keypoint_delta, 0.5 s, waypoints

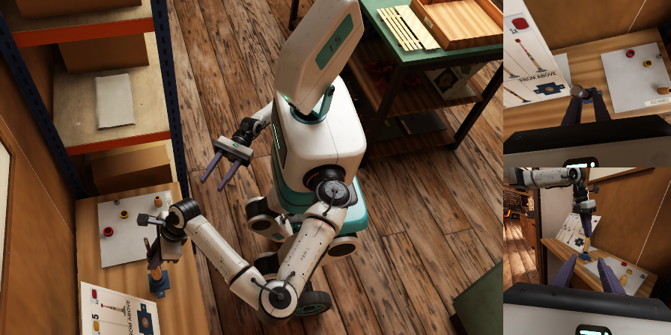R -68 1171 788, -48 10 -87, -88 0 48, 52. L -220 1156 509, -41 91 -8, -20 0 98, 23. Base. Camera 1311, 4 81 59, 100 -5 0

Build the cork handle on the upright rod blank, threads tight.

R500500500 L511496502494501529506501472
